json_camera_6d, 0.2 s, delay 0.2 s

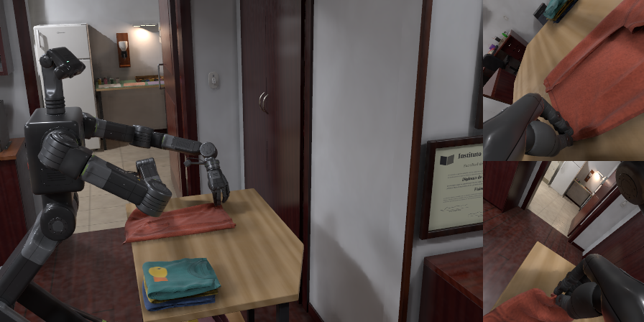R -397 162 2101, 0 91 41, -18 -40 90, 0, tips 13 41 124, 22 51 126, 2 50 125, -13 47 121, -28 49 109. L -104 176 2142, 12 92 37, -27 -32 91, 0, tips 15 -38 126, 22 -49 125, 8 -51 126, -13 -47 121, -28 -49 109. Base. Camera 834, -3 -95 -30
{"right": {"position": [-0.397, 0.162, 2.101], "rotation": [-0.984, 0.074, -0.165, -0.181, -0.405, 0.896], "gripper": 0.000, "thumb": [0.013, 0.041, 0.124], "index": [0.022, 0.051, 0.126], "middle": [0.002, 0.050, 0.125], "ring": [-0.013, 0.047, 0.121], "little": [-0.028, 0.049, 0.109]}, "left": {"position": [-0.104, 0.176, 2.142], "rotation": [-0.956, 0.204, -0.212, -0.270, -0.324, 0.907], "gripper": 0.000, "thumb": [0.015, -0.038, 0.126], "index": [0.022, -0.049, 0.125], "middle": [0.008, -0.051, 0.126], "ring": [-0.013, -0.047, 0.121], "little": [-0.028, -0.049, 0.109]}, "base": [0.000, 0.000, 0.000]}

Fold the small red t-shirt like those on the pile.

{"right": {"position": [-0.388, 0.149, 2.056], "rotation": [-0.979, 0.074, -0.189, -0.201, -0.483, 0.852], "gripper": 0.000, "thumb": [0.021, 0.081, 0.101], "index": [0.019, 0.026, 0.113], "middle": [0.005, 0.038, 0.119], "ring": [-0.013, 0.047, 0.122], "little": [-0.027, 0.050, 0.109]}, "left": {"position": [-0.098, 0.170, 2.120], "rotation": [-0.956, 0.219, -0.197, -0.272, -0.400, 0.875], "gripper": 0.000, "thumb": [0.021, -0.083, 0.100], "index": [0.018, -0.025, 0.113], "middle": [0.005, -0.039, 0.119], "ring": [-0.013, -0.047, 0.121], "little": [-0.027, -0.049, 0.109]}, "base": [0.000, 0.000, 0.000]}
